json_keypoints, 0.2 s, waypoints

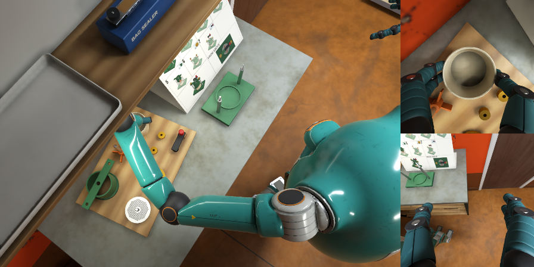R 319 -375 312, 66 25 -71, 35 -94 0, 126, tips 0 -75 146, 12 74 147, -12 74 147. L 597 440 50, 28 -10 -96, -37 -93 -1, 83, tips 0 54 145, 12 -45 146, -12 -46 146. Base. Camera 159 435 1048, 25 -17 -95, -58 -81 -1
{"right": {"points": [239.9, -404.7, 397.2, 294.3, -306.4, 312.8, 344.7, -443.6, 312.1], "thumb": [0.0, -74.9, 145.6], "index": [11.5, 73.7, 146.7], "middle": [-11.5, 73.7, 146.7]}, "left": {"points": [563.1, 451.7, 164.6, 577.8, 392.0, 49.4, 615.4, 487.7, 50.5], "thumb": [0.0, 54.3, 145.4], "index": [11.5, -45.3, 146.4], "middle": [-11.5, -46.0, 146.4]}, "base": [0.0, 0.0, 0.000]}

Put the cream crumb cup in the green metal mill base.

{"right": {"index": [11.5, 73.6, 146.8], "middle": [-11.5, 73.6, 146.8]}, "left": {"points": [563.0, 451.7, 173.1, 580.5, 398.9, 58.0, 612.7, 480.7, 59.0], "thumb": [0.0, 39.0, 145.2], "index": [11.5, -32.2, 145.6], "middle": [-11.5, -32.7, 145.6]}, "base": [-0.2, -0.1, 0.000]}
